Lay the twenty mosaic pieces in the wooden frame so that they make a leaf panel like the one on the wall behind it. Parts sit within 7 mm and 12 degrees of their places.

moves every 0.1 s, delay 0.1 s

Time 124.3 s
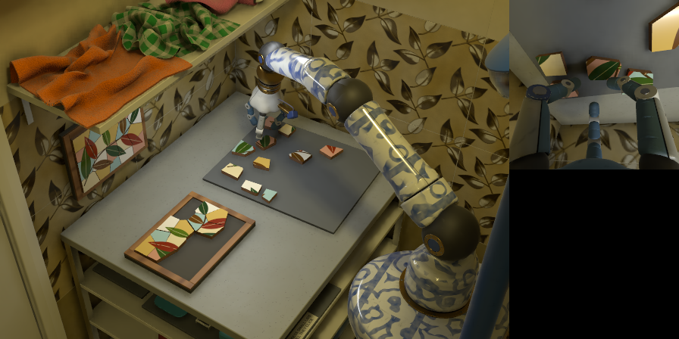C540 R503790632492599512407497462047t500468647i527516647m473515647e547715554

R503501491494474493500
R503502492494478494500
R501502493495483495500
R500503496497488497500
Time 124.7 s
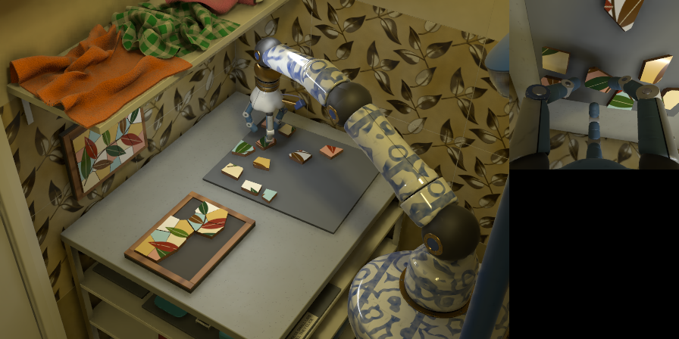C540 R505790628499600501428500430048t500468647i528516647m473516647e547720558

R500503498498493499500
R500502499
R499501499
hold
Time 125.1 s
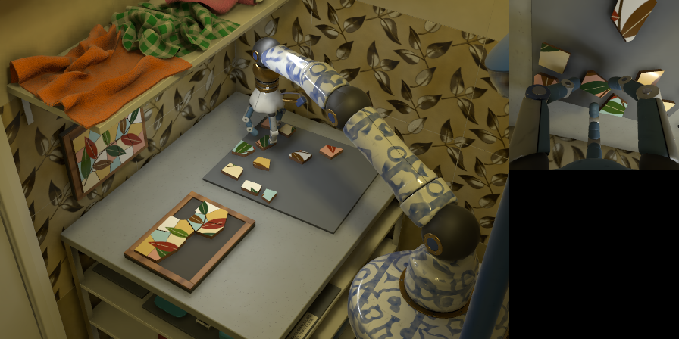C540 R505791627500600499433499426048t500468647i528516647m473516647e547721558

hold
R499506500500502499500
R499512500500503499500
R498513500
